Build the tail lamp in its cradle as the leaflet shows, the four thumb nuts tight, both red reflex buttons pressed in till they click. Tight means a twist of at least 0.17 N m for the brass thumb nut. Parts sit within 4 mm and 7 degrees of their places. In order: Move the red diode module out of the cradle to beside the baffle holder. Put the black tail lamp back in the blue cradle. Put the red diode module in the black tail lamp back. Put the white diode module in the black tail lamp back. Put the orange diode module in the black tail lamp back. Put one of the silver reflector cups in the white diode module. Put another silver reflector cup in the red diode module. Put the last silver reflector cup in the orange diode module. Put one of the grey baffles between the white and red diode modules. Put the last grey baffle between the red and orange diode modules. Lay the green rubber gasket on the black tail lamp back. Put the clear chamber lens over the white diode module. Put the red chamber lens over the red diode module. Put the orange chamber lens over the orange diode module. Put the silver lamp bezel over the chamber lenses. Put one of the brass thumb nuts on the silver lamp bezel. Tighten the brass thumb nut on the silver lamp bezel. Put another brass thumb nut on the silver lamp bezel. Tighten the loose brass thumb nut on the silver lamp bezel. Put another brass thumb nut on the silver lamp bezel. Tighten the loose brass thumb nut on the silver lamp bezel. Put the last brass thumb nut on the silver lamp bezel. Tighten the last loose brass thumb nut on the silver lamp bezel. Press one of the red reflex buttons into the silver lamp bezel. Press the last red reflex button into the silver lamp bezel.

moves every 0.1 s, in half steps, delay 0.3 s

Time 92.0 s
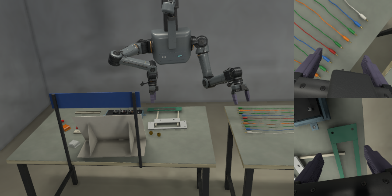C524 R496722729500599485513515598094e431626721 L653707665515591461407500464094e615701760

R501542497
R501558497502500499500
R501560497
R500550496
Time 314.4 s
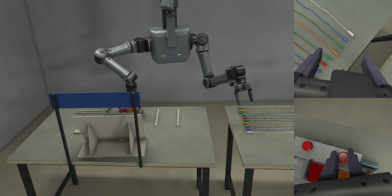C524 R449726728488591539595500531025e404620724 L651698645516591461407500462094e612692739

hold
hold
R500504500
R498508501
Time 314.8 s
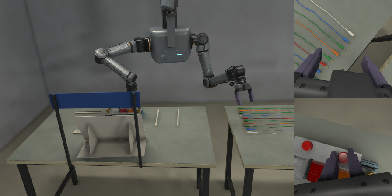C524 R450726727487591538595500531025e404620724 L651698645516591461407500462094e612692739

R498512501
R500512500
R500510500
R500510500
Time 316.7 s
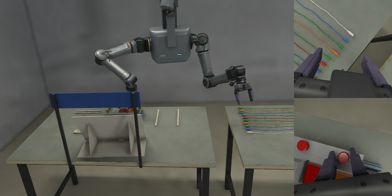C524 R450730728488591539595500531033e405622723 L651698645516591461407500462094e612692739

R501418473482500495500
R506410451466500489500
R507418444458500486500
R507430448461500487500
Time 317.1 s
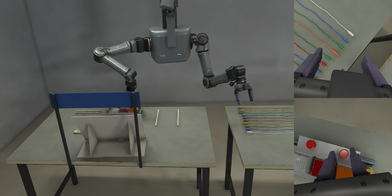C524 R450716725490594532595500531033e400617731 L651698645516591461407500462094e611692739

R506448460471500489500
R503468472481500493500
R502486486490500498500
hold
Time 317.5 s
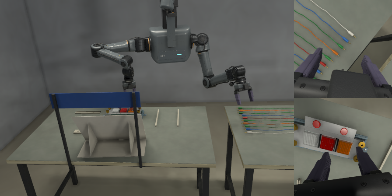C524 R451701714499600505595500531060e394614749 L651698645516591461407500462094e611692739

hold
R500500500
hold
hold
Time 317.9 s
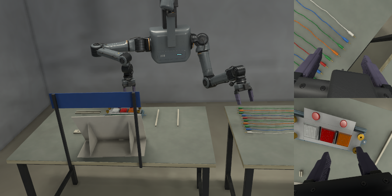C524 R452699712500600500595500531060e393614751 L651698645516591461407500462094e612692739

hold
hold
hold
hold
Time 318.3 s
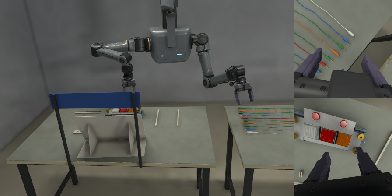C524 R451699712500600500595500531060e393614751 L651698645516591461407500462094e612692739

hold
hold
hold
hold
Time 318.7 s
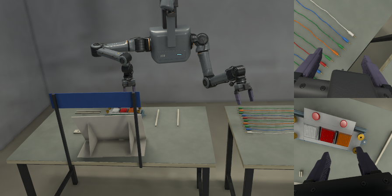C524 R451699712500600500595500531060e393614751 L651698645516591461407500462094e612692739

done
